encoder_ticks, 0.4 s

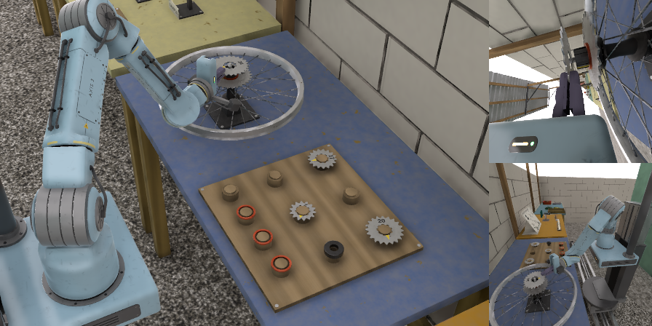R joints -65 56 -33 116 32 -82 -42, 561 402 962, 82 57 -6, -5 -3 -100, 1. Torso joints 535. Base. Camera -16 -909 1949, 33 66 -67, 89 -45 -1
1309,2681,1676,3368,2408,1114,1573,1,535,0,0,2048

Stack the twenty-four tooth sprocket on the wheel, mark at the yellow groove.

1317,2710,1688,3359,2430,1088,1583,0,535,0,0,2048
